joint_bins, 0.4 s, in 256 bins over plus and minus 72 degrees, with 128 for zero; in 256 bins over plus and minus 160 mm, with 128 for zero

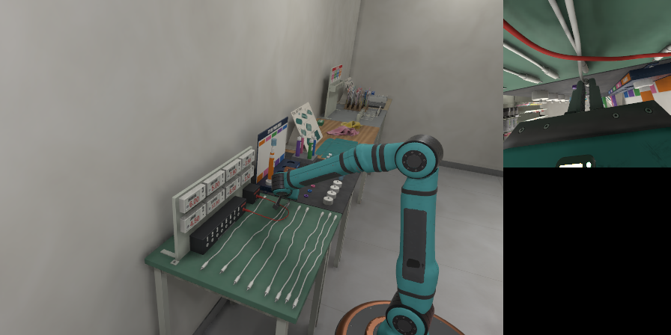R joints 25 5 117 -57 59 108, 563 -415 37, -14 -73 -67, 98 -18 0, 9. Base. Camera 470 1011 795, 18 -90 -39, -97 -22 5

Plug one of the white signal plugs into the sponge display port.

132 107 139 144 112 89 1 128 128 128
